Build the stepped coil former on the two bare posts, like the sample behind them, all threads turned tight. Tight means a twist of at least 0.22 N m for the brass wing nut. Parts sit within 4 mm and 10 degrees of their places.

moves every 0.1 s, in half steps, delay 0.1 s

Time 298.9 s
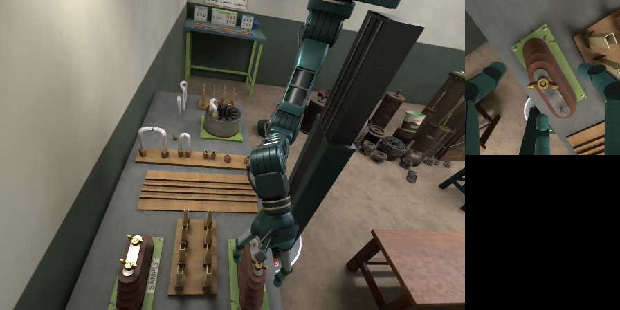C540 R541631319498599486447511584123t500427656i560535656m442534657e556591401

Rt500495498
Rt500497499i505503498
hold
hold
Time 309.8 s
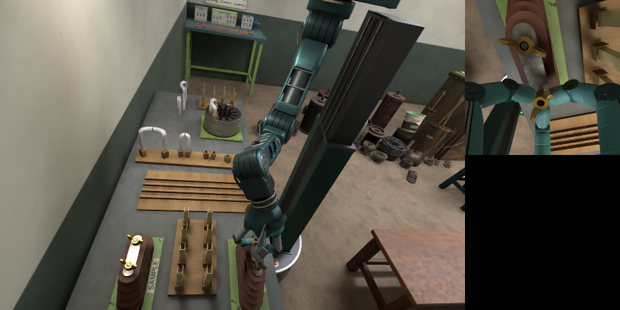C540 R539641334500600500423501564013t500483636i512507636m488507636e553592404

Ri495495496m505495496
Ri495495496m505495496
Ri495495497m505495496
Ri495495497m505495496
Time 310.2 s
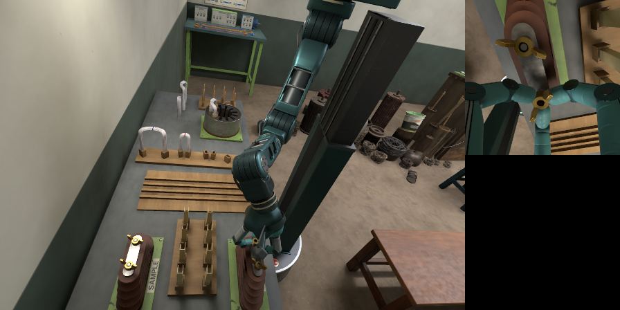C540 R539641333500600500423501564013t500483636i512507636m488507636e553592404

Ri495495496m505495496
R500502500i495495496m505495496
R500506500i495495496m505495496
R500508500i496495496m505495496
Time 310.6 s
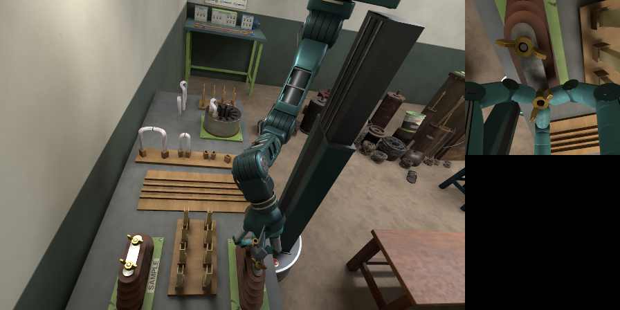C540 R539642333500600500423501564013t500483636i512507636m488507636e553592404

R501508502i496495496m505495496
Ri496495496m505495496
Rt500505497i496495496m505495496
Ri496495496m505495496
Ri496495496m505495496
Ri496495496m505495496
Ri496495496m505495496
Ri496495496m504495496
Ri496495496m504495496
Ri496495496m504495496
Ri496495497m504495497
Ri496495497m504495497
Ri496495497m504495497
Rt500502499i498497498m502497498
Rt500500499i499500500m501500500
Rt500499500i501500500m499500500
Rt500498500i501501500m499501500
Rt500498500i502501500m498501500
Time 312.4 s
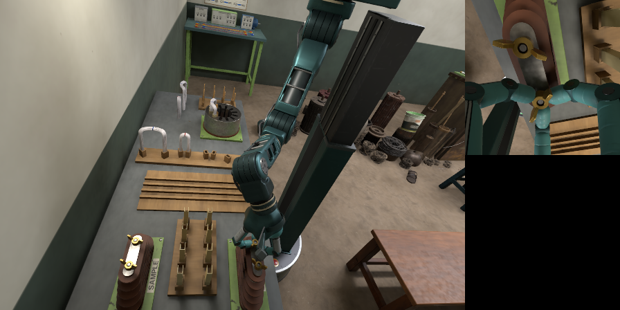C540 R539643334500600500423501564016t500481636i513508636m487507636e553593405

Rt500497500i503502500m497502500
Rt500492500i509505500m491505500
Rt500494500
R500500500
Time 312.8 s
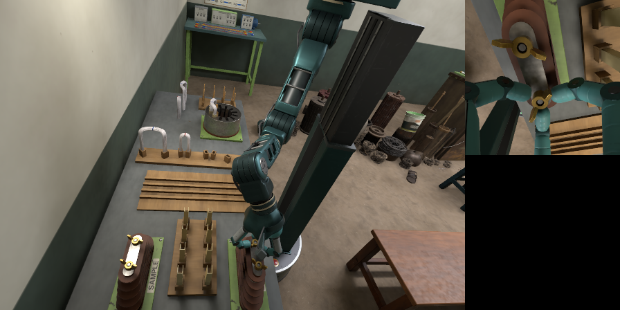C540 R539643334500600500423501564031t500474636i520511636m480511636e553593405

Rm497502500
Rt500500501
hold
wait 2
R500486500
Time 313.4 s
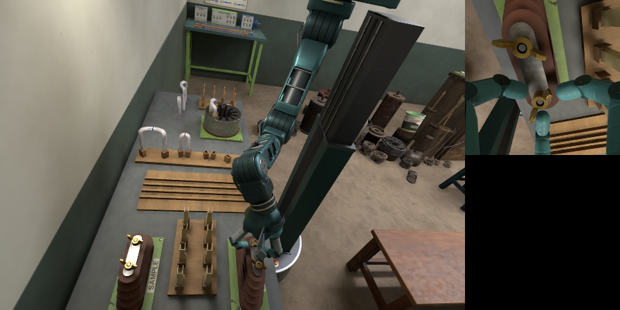C540 R539643334500600500423501564035t500473637i522513636m477513636e553593405

R500472500
R500458500
R501452502
R500456500
